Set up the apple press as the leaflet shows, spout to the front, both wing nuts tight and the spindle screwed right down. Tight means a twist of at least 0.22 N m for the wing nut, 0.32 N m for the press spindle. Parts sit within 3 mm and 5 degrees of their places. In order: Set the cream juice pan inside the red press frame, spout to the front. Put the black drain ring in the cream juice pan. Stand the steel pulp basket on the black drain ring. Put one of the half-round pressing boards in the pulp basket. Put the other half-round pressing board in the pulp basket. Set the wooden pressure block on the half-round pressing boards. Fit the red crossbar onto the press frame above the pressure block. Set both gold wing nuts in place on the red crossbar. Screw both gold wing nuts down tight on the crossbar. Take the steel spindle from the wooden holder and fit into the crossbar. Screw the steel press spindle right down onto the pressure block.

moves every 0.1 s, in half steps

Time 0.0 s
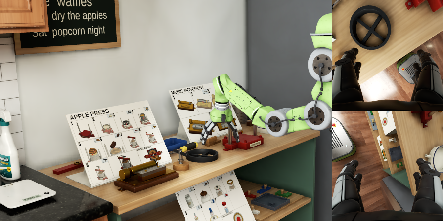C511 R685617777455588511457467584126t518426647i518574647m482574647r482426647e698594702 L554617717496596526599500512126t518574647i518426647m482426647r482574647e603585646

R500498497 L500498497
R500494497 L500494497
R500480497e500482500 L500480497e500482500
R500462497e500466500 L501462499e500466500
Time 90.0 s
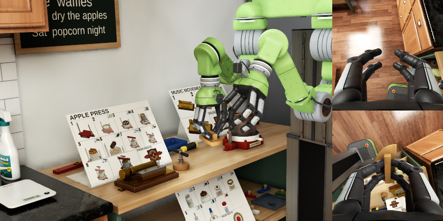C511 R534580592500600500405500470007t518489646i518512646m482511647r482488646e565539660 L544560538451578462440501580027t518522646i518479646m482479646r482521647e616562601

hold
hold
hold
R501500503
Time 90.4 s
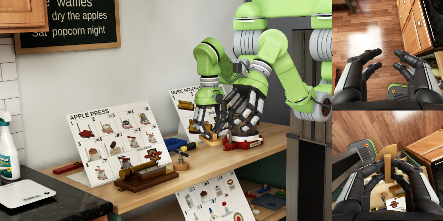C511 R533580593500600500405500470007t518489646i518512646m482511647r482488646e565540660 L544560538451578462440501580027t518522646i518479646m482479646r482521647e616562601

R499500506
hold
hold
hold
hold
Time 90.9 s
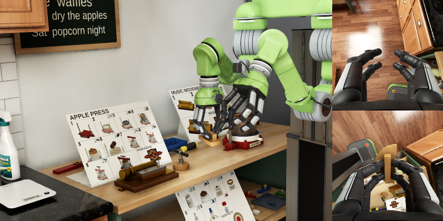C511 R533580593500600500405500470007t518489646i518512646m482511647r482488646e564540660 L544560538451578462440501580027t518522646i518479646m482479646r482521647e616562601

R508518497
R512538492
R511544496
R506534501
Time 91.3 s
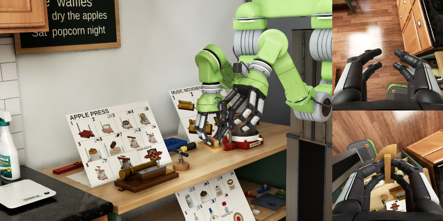C511 R535586592500600500405500470007t518489646i518512646m482511647r482488646e565544660 L544560538451578462440501580027t518522646i518479646m482479646r482521647e616562601

R503520503
hold
hold
hold
hold
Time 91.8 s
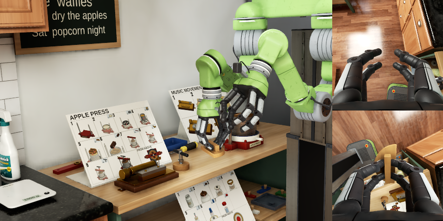C511 R535589592500600500405500470007t518489646i518512646m482511647r482488646e565546660 L544560538451578462440501580027t518522646i518479646m482479646r482521647e616562601

B495502494
B485506484
B474511472
B464516461
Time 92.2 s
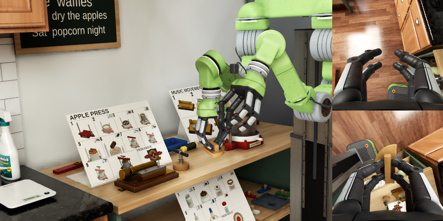C511 R536590596501600500403501474007t518489646i518512646m482511647r482488646e571546664 L542561542450579464443502582027t518522646i518479646m482479646r482521647e619562603

B455521452
B447524443
B442527437
B439529432
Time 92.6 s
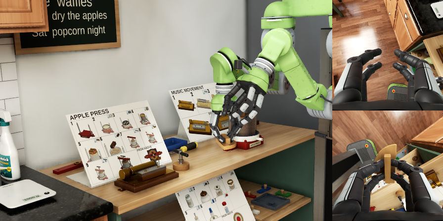C511 R547589612500600500401500487007t518489646i518512646m482511647r482488646e592546675 L547560557445578470454502589027t518522646i518479646m482479646r482521647e631562607

B437531430
B437530430
B439529433
B443527438
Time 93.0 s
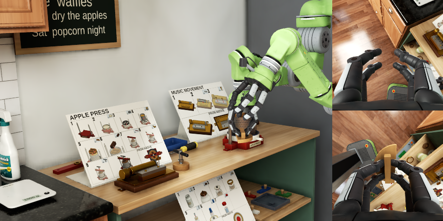C511 R567589633500600500400500509007t518489646i518512646m482511647r482488646e621546684 L555560579440578483475502597027t518522646i518479646m482479646r482521647e646562610

B448524444
B455520451
B465516461
B475511472
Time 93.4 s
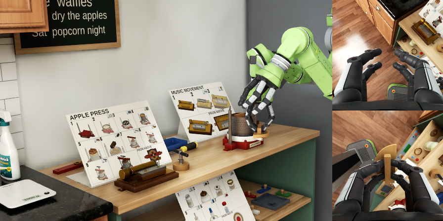C511 R583588643500600500403500523007t518489646i518512646m482511647r482488646e643546687 L563559592438578492489501599027t518522646i518479646m482479646r482521647e657562610

B486506484
Ri500463475m500461475r500538477 B496500492
B502491488
B506479476
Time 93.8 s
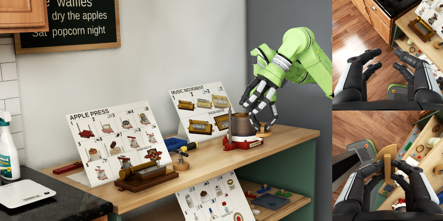C511 R585589647500600500404500527007t518489646i518512646m482511647r482488646e647546689 L563560597438578495493501600027t518522646i518479646m482479646r482521647e658562612

B508466461
B509455448
B510446437
B511439429
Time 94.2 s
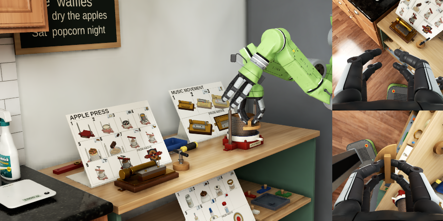C511 R580589682500600500408500540007t518489646i518512646m482511647r482488646e649546715 L552560635438578503507501600027t518522646i518479646m482479646r482521647e648562637

B512435424
B512433422
B512435423
B511438427
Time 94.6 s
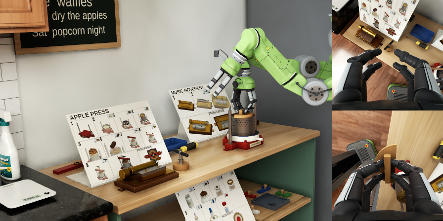C511 R583589737500600500419500558007t518489646i518512646m482511647r482488646e657546753 L545560697440579516528502596027t518522646i518479646m482479646r482521647e640562677

B510443433
B509451442
B508461453
B506472467
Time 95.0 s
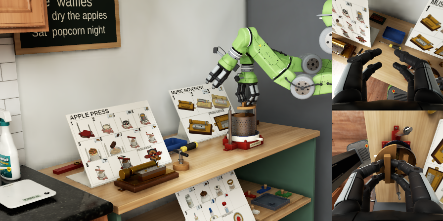C511 R595589778500600499430500571007t518489646i518512646m482511647r482488646e670546781 L551560746444578526544502590027t518522646i518479646m482479646r482521647e640562709

Rt500525486i500464475m500462475r500537477 B504485482
hold
hold
hold
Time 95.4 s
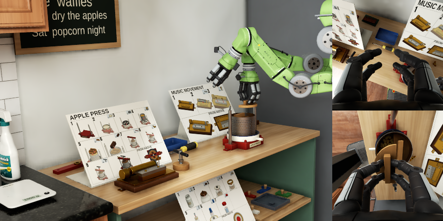C511 R597589784500600500432500574007t518488646i518512645m482511647r482488646e672546786 L552560754445578528547502588027t518522646i518479646m482479646r482521647e640562715

hold
hold
hold
hold
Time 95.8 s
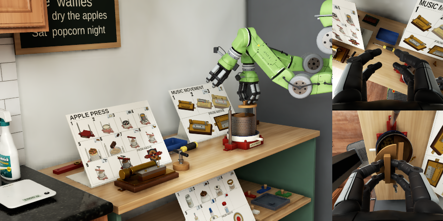C511 R597589784500600500432500574007t518488646i518512645m482511647r482488646e672546786 L552560753445578528547501588027t518522646i518479646m482479646r482521647e640562715

hold
hold
R494514490500498500500
R487530482502496499500
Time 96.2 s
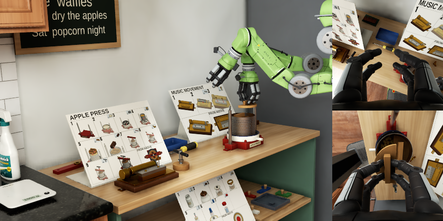C511 R597590784500600500432500573007t518488646i518512645m482511647r482488646e672546786 L552560753445578528547501588027t518522646i518479646m482479646r482521647e640562715

R484536482502494499500 L504498502
R486528486
R494518492
hold
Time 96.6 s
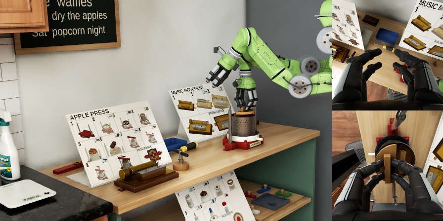C511 R594596781501600501430500572007t518488646i518512645m482511647r482488646e669549784 L552560753445578528547501588027t518522646i518479646m482479646r482521647e640562715

hold
R504496499
hold
hold
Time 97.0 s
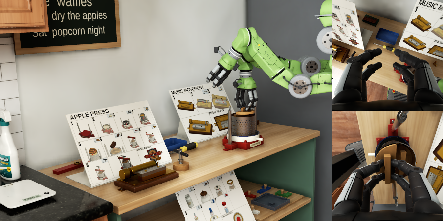C511 R594596780501600500430500572007t518488646i518512645m482511647r482488646e669549784 L552560753445578528547501588027t518522646i518479646m482479646r482521647e640562715

R504502505500498500500
R505506506
R507512505
R504514502
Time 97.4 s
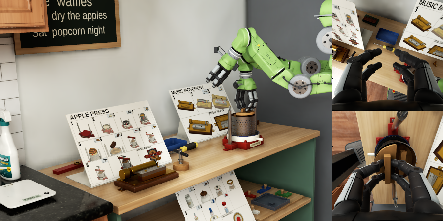C511 R594598781501600500429500571007t518488646i518512645m482511647r482488646e669550784 L552560753445578528547501588027t518522646i518479646m482479646r482521647e640562715

R503514500
R503514500
R503510500
hold
